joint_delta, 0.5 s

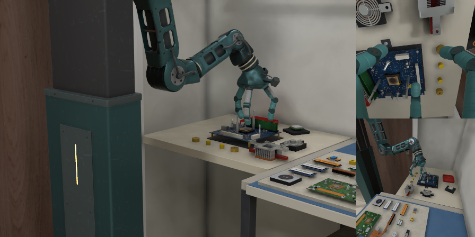R joints 7 4 108 -22 -79 -148, 447 -85 101, 0 -1 -100, -76 65 0, 87, tips 0 -57 153, 44 25 153, -41 24 152. Torso joints 768. Base. Camera -990 -1037 496, 73 64 -23, 66 -75 -1

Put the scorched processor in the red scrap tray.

R426580415544528441463t500520491i482490484m514492484
